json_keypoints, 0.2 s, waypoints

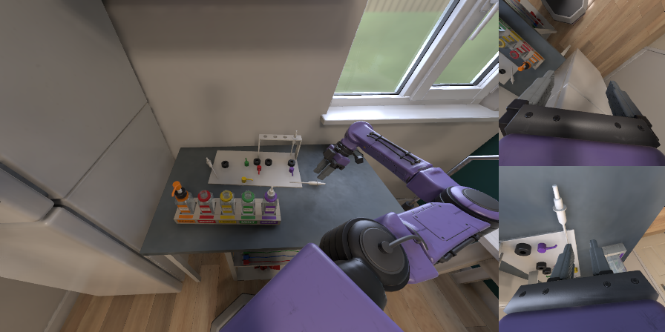R 302 -581 112, 16 45 -88, -83 54 12, 31. L 379 249 534, 0 0 -100, 0 100 0, 94. Base. Head -38 46. Camera 113 -50 653, 55 -43 -72, -61 -79 0
{"right": {"points": [282.4, -634.2, 217.9, 323.1, -594.2, 109.3, 281.0, -566.9, 115.4]}, "left": {"points": [379.0, 249.3, 653.7, 379.1, 306.4, 533.7, 379.1, 192.4, 533.6]}, "base": [0.0, 0.0, 0.000], "head": [-0.661, 0.804]}

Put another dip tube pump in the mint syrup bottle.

{"right": {"points": [270.2, -657.7, 183.5, 313.9, -644.0, 69.8, 275.6, -611.1, 70.3]}, "left": {"points": [379.3, 249.4, 653.5, 379.4, 306.6, 533.6, 379.4, 192.6, 533.5]}}
